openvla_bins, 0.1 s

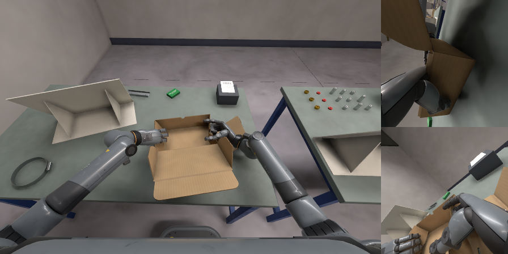R 79 14 730, -100 5 8, 2 -75 66, 58, tips 18 -4 123, 28 97 126, 6 44 75, -13 40 66. L -161 56 752, 2 1 100, -99 13 1, 25, tips 16 -33 123, 26 -76 124, 6 -73 124, -15 -73 121. Base. Head 0 52. Camera 660, 0 -62 -79

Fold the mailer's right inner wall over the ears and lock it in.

128 128 128 128 128 128 158 128 128 128 128 128 128 128 128 128 128 128 128 128 128 128 128 128 128 15 129 120 122 127 134 126 128 131 126 128 128 128 128 128 128 128 128
